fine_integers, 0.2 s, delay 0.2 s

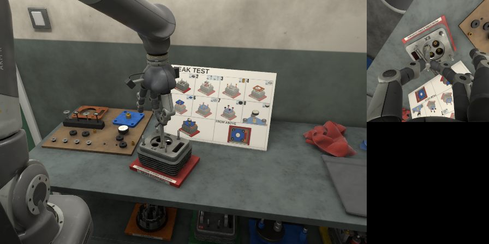R 444 -242 211, 1 -1 -100, 85 53 0, 5, tips 0 -16 175, 30 95 177, 0 13 176, -30 99 175. Base. Camera -267 -322 622, 86 1 -52, 1 -100 0
44436,-24207,21068,15178,27404,-30,527,0,-1564,17450,3035,9454,17660,0,1294,17585,-3034,9870,17515,0,0,0

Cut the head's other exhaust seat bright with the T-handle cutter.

44423,-24092,20936,3704,31166,-62,0,0,1901,15427,3034,9421,17675,0,-3581,14203,-3034,9837,17532,-2,1,1
